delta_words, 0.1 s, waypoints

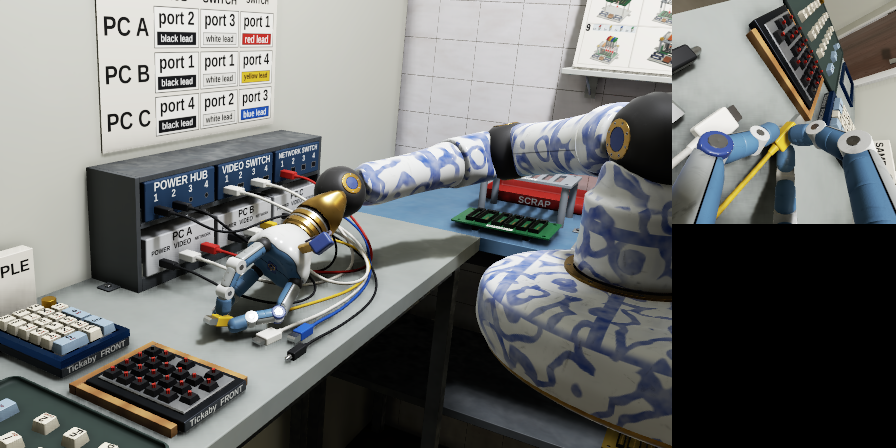R -111 355 755, -52 47 -71, -84 -44 32, 11, tips 0 -13 146, 11 7 142, -12 9 146. Base. Camera 383, 2 29 96, 100 -6 0

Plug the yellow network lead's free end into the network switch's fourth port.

R up 4 tipright 1 close 11t500513494i495497498m515486490 B500500500
